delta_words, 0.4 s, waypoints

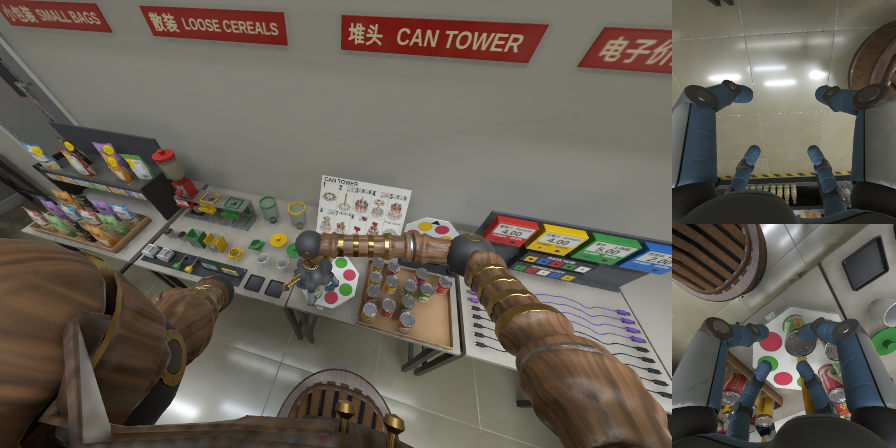R -74 804 366, 0 100 0, 10 0 99, 64, tips 0 -42 178, 42 0 178, 0 41 178, -41 0 178. L -746 907 143, 0 100 0, 89 0 45, 120, tips 0 70 179, 69 0 179, 0 -69 179, -69 0 179. Base. Camera 933, 0 76 65, 100 0 0

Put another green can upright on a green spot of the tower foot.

R right 155 up 7 near 33 tipnear 1 ccw 20 open 8t500496500i504500501m500504500r495500500 L right 0 open 1t500500500i500500500m500500500r500500500 B500500500
